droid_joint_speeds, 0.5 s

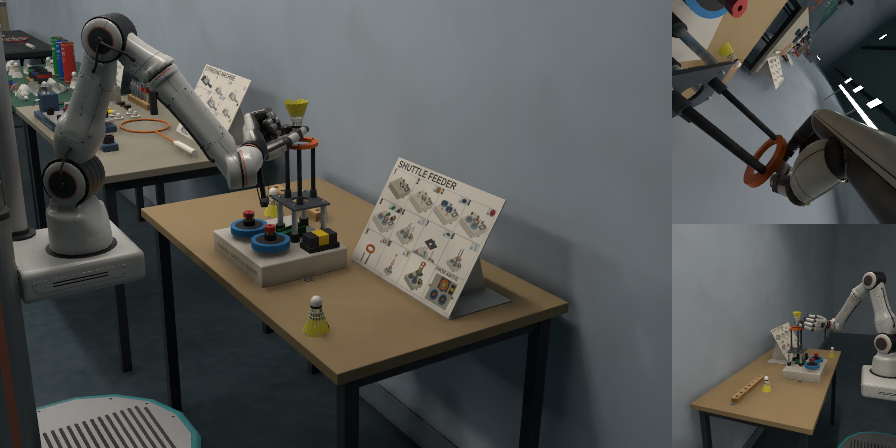R joints 41 14 127 61 115 84, 611 -107 350, 97 12 20, -12 99 0, 10, tips 21 43 176, 22 85 178, 9 62 97, -14 58 86, -30 57 78. Torso joints 444. Base. Camera -409 -1990 875, 49 80 -35, 86 -52 0

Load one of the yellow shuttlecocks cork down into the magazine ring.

[0.01, 0.02, -0.01, -0.02, 0.01, -0.01, 0.93, 0.000, -0.006, 0.001, 0.000, 0.002, 0.001, 0.000, 0.000, 0.000, 0.000, 0.000, 0.000, 0.000, 0.000, 0.000, 0.000, 0.000, 0.000, 0.000]
